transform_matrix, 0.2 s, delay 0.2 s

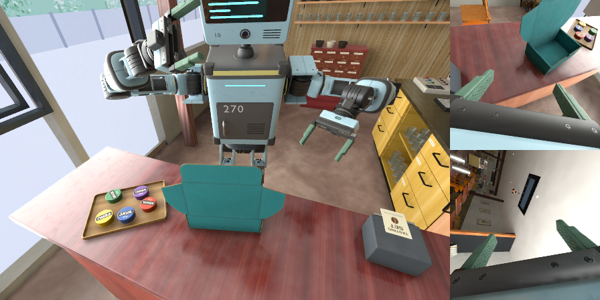R 465 -111 554, 35 86 38, -62 -9 78, 110. L 426 243 209, 55 -56 -62, -72 -69 -2, 110. Base. Camera 964 -2 612, -79 -9 -61, -8 100 -4
right matrix: -0.701 -0.623 0.347 0.465 0.508 -0.094 0.856 -0.111 -0.501 0.776 0.383 0.554; gripper: 0.110
left matrix: 0.416 -0.721 0.554 0.426 -0.457 -0.692 -0.558 0.243 0.786 -0.021 -0.618 0.209; gripper: 0.110
base: 0.000 0.000 0.000

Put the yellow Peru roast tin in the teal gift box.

right matrix: -0.689 -0.046 0.724 0.524 0.669 -0.424 0.610 -0.184 0.279 0.904 0.323 0.511
left matrix: 0.417 -0.721 0.553 0.426 -0.457 -0.692 -0.558 0.243 0.786 -0.021 -0.618 0.209
